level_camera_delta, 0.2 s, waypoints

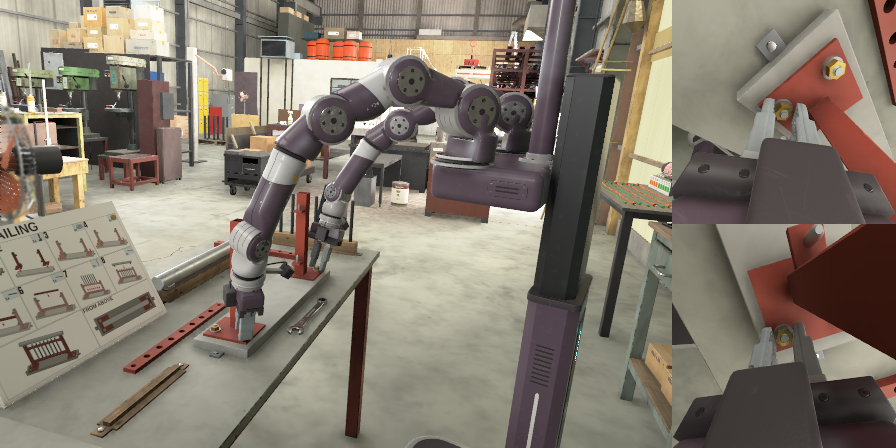R -29 482 1416, -22 96 -16, -91 -14 40, 23. L -171 482 965, -10 96 26, -38 -27 88, 23. Base. Camera 527, 1 24 97, 100 -5 0

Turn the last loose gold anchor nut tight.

R501500500512449509492 L499499500506449486492 B500500500
